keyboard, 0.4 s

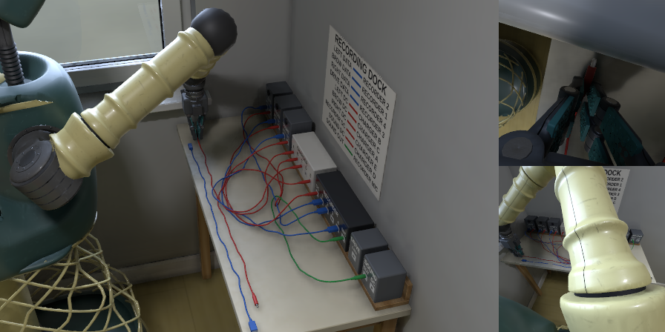R -183 1116 1745, 0 100 0, 97 0 25, 8. Base. Camera 1904, 0 59 81, 100 0 0

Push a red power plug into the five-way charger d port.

> d8 r74 s8 e10 x4
